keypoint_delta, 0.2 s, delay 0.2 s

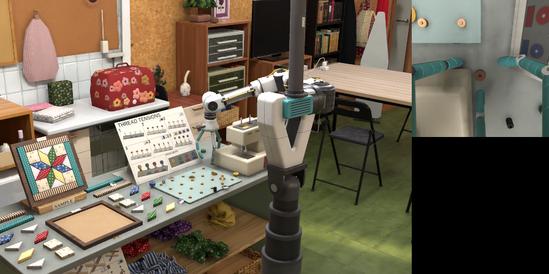R 30 915 2383, 0 100 0, -28 0 96, 65, tips 0 -39 200, 34 19 199, -33 20 199. Base. Camera 1717, 0 32 95, 100 -1 0

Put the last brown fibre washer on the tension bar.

R503525501499500495496500504t500500500i501500500m499501500 B500500500
